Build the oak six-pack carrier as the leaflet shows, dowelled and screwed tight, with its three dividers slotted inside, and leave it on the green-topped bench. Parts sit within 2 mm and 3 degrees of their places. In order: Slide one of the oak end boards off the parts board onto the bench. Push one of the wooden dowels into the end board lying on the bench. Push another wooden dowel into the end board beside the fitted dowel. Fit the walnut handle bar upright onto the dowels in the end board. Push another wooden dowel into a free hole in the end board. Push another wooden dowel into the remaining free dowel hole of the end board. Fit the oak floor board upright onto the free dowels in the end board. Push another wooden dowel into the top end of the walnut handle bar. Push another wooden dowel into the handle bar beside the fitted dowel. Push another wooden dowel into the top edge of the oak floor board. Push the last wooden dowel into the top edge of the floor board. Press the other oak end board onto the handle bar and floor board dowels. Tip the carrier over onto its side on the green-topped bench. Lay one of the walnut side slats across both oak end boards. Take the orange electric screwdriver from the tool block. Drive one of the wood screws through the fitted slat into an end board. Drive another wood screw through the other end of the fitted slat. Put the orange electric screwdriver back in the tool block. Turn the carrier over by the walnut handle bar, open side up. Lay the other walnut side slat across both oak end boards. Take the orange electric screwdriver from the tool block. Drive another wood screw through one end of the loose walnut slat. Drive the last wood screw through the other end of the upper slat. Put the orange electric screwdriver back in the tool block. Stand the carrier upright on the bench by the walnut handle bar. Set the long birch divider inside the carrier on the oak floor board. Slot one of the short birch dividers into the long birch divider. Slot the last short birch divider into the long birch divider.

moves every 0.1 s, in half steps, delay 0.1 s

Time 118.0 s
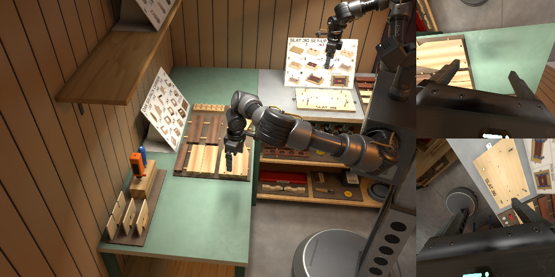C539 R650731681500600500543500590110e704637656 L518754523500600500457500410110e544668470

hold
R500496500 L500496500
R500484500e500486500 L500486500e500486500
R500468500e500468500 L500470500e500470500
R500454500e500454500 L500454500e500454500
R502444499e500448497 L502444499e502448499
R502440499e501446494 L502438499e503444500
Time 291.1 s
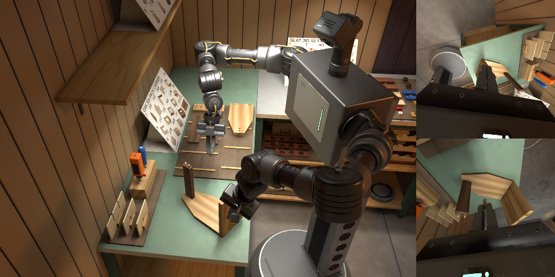C539 R494746522494593463599500485006e487678604 L509735436474595516420469552000e564644382

R531494380500476500500
R532494379500476500500
R532494379500476500500
R532496382500476500500
R527504393498482501500
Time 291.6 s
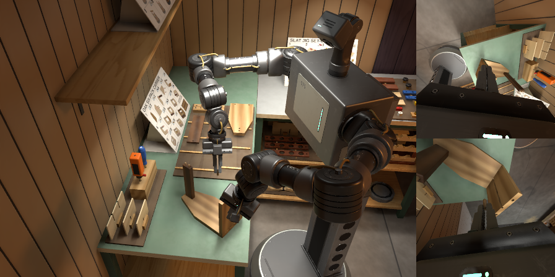C539 R502745493502593463600500505006e485678574 L509735437474595516420469552000e564644382

R521512409498488501500e513500410
R514518434498494501500
R509518454
R503512476
R501504492
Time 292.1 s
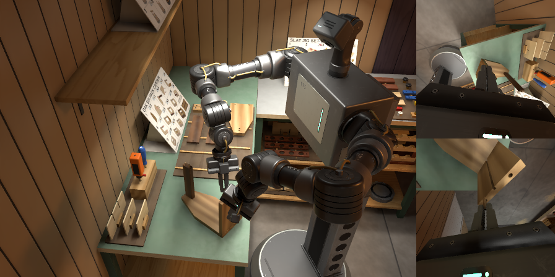C539 R506748476505593463599500513006e487678560 L509735436474595516420469552000e564645382

hold
hold
hold
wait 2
R500502497
R501504494500498497500
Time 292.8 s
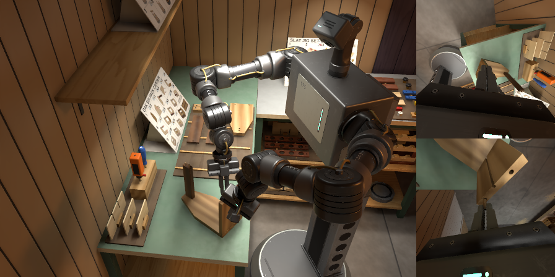C539 R506748475505593463599500513006e488679559 L509735436474595516420469552000e564645382

R503504490
R504504492
R504504495
R502504499
R500504500
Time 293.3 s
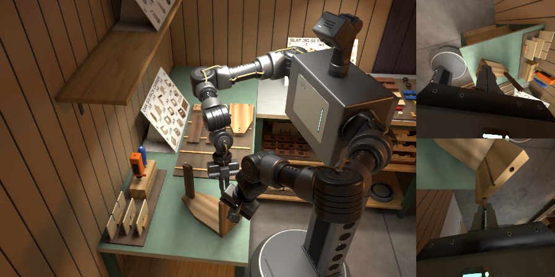C539 R506749473506593463599499514006e488680557 L509735436474595516420469552000e564645382

R500506500
R500508500
R500508500
hold
R500504500
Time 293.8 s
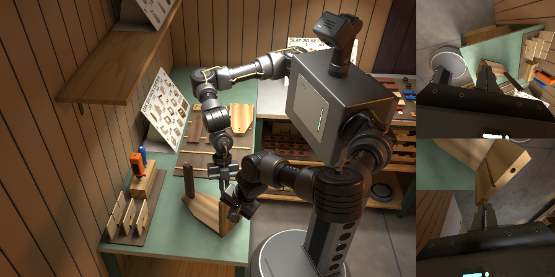C539 R506751473506593463599499514006e488681557 L509735437474595516420469552000e564645382

hold
hold
hold
R501506502
R501510502
R501514502
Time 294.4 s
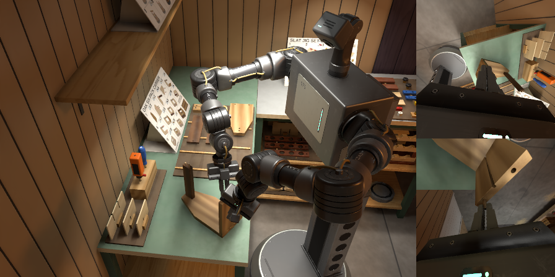C539 R506751473506593463599499514006e488681557 L509735436474595516420469552000e564645382

R501516502500500500510
R501512502500500500508
R501506502
R499494498
hold
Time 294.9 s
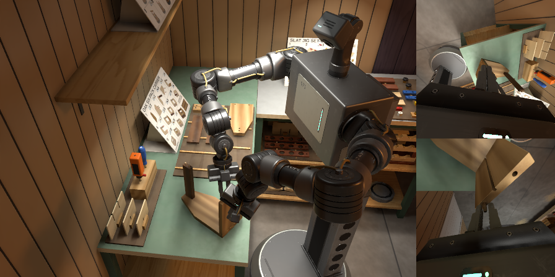C539 R506753473506593463599500514014e488682557 L509735437474595516420469552000e564645382

R502488499
R500482497
R499474496
R499476496
R500484497
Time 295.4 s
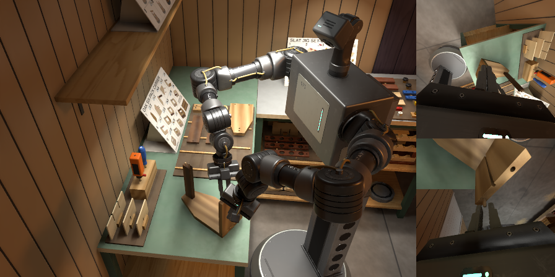C539 R506749472506593463599500514014e488679557 L509735437474595516420469552000e564645382

hold
hold
R500498500500500500486
hold
R500500500
hold
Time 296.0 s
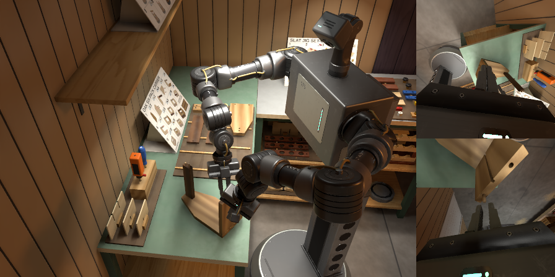C539 R506748472506593463599500514004e488678556 L509735437474595516420469552000e564645382

hold
R500510500
R500520500
R501526502
R500528503
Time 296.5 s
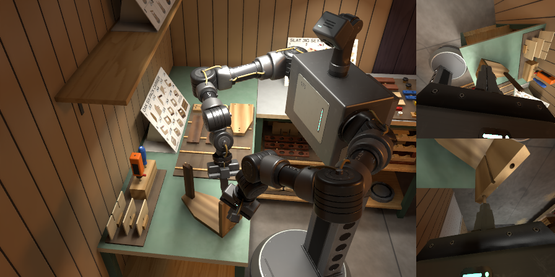C539 R506749472506593463599500514000e488680556 L509735437474595516420469552000e564645382

R500538503
R498542501
R498546501
R500548503
R500546503
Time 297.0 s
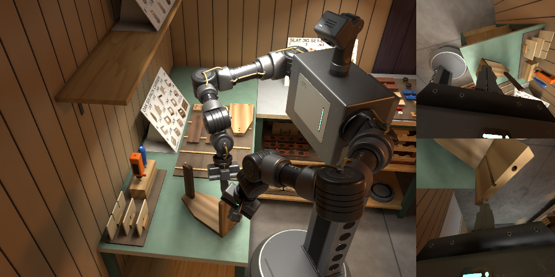C539 R506752472505592461599501514000e489682557 L509734437474595516420469552000e564645382

hold
hold
hold
R500528503
R500516503
R500504503
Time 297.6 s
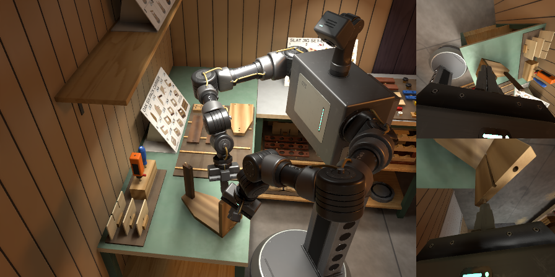C539 R506752472505592461599500514000e488682557 L509735437474595516420469552000e564645382

R500492503
R500476503
R500460510500502500520
R492460540501508502500
R481470577500516500500
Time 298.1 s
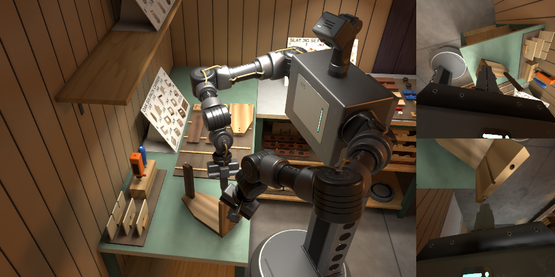C539 R506747473505593462599500513000e488679557 L509734436474595516420469552000e564645382

R471484608502522499500
R468494621500524500500e484474616 Le499500498
R467498626500526500500e490470622
R468498625500526500500
R473498624502526499500
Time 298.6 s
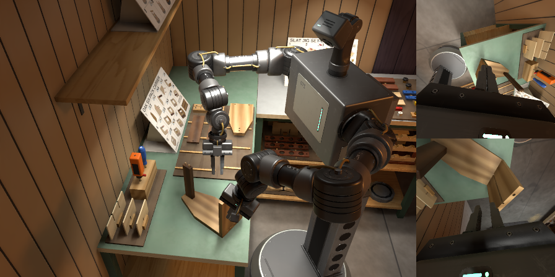C539 R498744502497593462600500492020e485673586 L509735437474595516420469552000e564645382

R472498623502526499500
R472500623502526499500
R469502627500526500500
R474504626500526500500
R478510625500528500500e549500625
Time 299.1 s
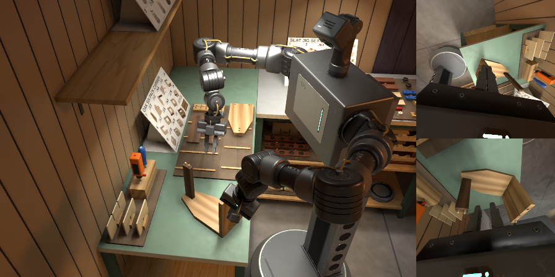C539 R491744532489593464596500471020e491674616 L509735437474595516420469552000e564645382

R487516624502530499500
R492518623500532500500
R497526624500532500500
R502530624500534500500
R508536622502534499500
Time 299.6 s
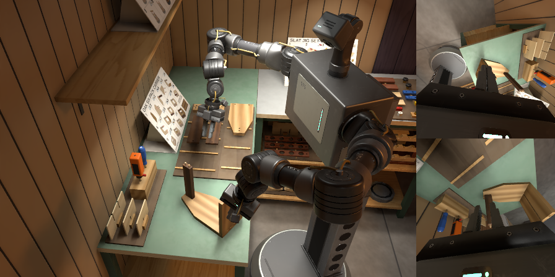C539 R489749562480593468585500447020e508677644 L509735436474595516420469551000e564645382

R512538621500536500500
R515542619500536500500
R518544619500536500500
R518544619500536500500
R518544619500536500500
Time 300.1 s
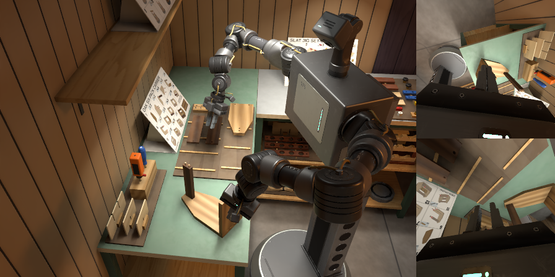C539 R493759591472593475565499424020e532679664 L509735437474595516420469552000e564645382

R518542619500536500500
R518544619500536500500
R518542619500536500500
R518544619500536500500
R519542621500536500500
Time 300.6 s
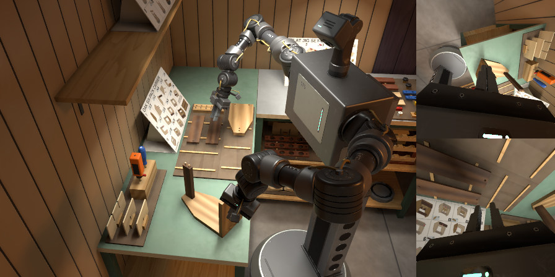C539 R497769619466593484540499408020e554674673 L509735437474595516420469552000e564645382

R519544621500536500500
R519542621500536500500
R518542619501536502500
R520542618501536502500e529492506
R520544618500536500500e520498503
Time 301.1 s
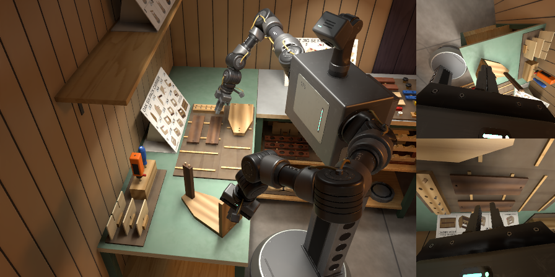C539 R501779645463593494514499401020e563670675 L509735437474595516420469552000e564645382

R519544617500534500500e510506503
R519544614500532500500
R517544603501524502500
R513544588501516502500
R510538566502508499500
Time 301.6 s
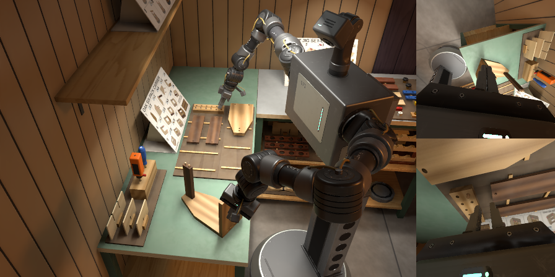C539 R506791674463593504488499401020e564672675 L509735437474595516420469552000e564645382

R507528544
R505516524
hold
hold
hold
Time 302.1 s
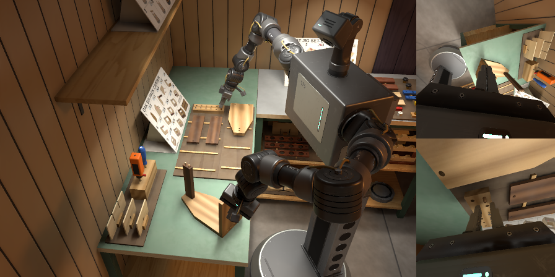C539 R507795680463593505487500401020e561673675 L509735437474595516420469552000e564645382

hold
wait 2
R500510500
R500520500
R499526498501502502500
R499524498
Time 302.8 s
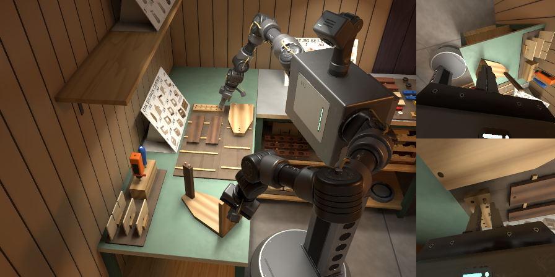C539 R507797680463593505487500401020e558675674 L509735437474595516420469552000e564645382

R502516499
hold
hold
R500500500500500500480
hold
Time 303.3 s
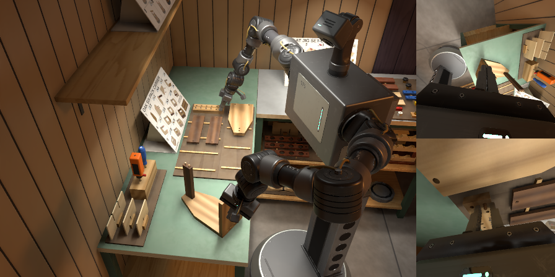C539 R507800680463593505486500401020e556676674 L509735437474595516420469552000e564645382

hold
hold
hold
hold
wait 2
R499484498
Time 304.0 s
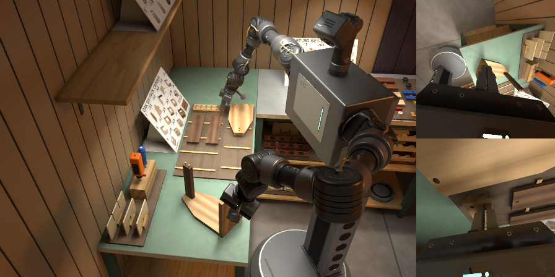C539 R507800680463593506486500401006e556677674 L509735437474595516420469552000e564645382

R500466497
R499444488500496500500
R498436472500492500500
R491440438500482500500
R485452406500472500500
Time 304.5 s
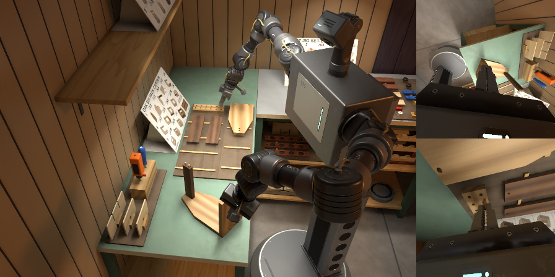C539 R506788675462593504491500400006e565670676 L509734437474595516420469552000e564645382

R481460386499466498500
R480464385499464498500
R481464383499464498500
R482464381498464501500
R482462381498464501500
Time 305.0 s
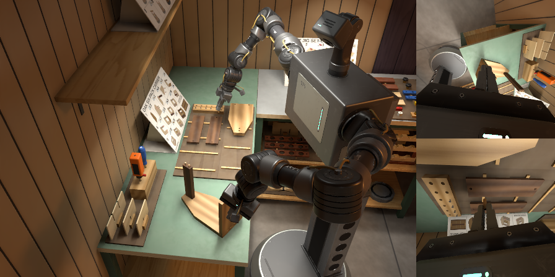C539 R501779647463593493520500402006e564669675 L509735437474595516420469552000e564645382

R481464383500466500500
R480464382500464500500
R481464383500464500500
R481464383500464500500
R484464384499466498500
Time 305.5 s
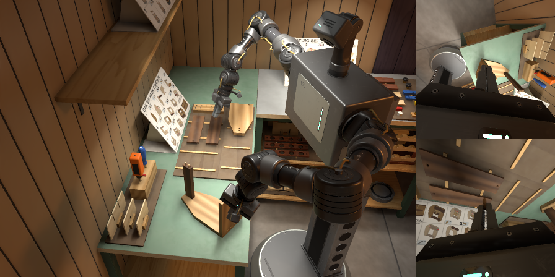C539 R497770619467593482548501412006e554673673 L509735437474595516420469552000e564645382

R483462382499466498500
R483462382500464500500
R483464382500464500500
R483464382500466500500
R483462382500466500500e396512439
